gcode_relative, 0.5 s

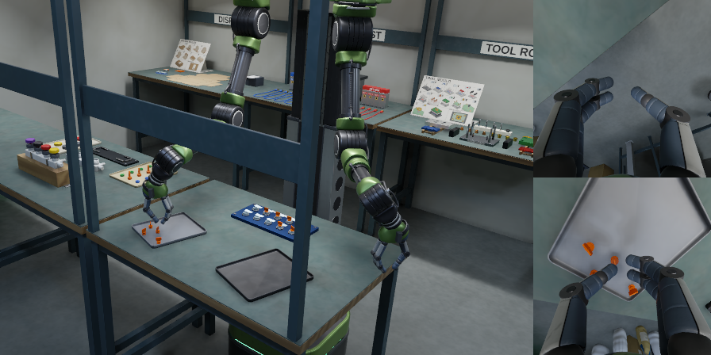R 579 -218 879, -6 11 -99, -48 87 12, 12, tips 0 -15 145, 12 14 147, -12 14 146. L 379 579 912, 0 0 -100, -75 66 0, 24, tips 0 21 145, 12 -20 147, -12 -20 146. Base. Camera 1707 1077 1727, -75 -55 -37, -60 80 4

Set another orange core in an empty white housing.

T1 G91 G1 X1.4 Y-1.5 Z-1.1 A-0.2 B0.1 C-0.4 S11.7
T2 G91 G1 X-0.3 Y-0.1 Z0.2 A0.0 B0.0 C0.0 S23.9
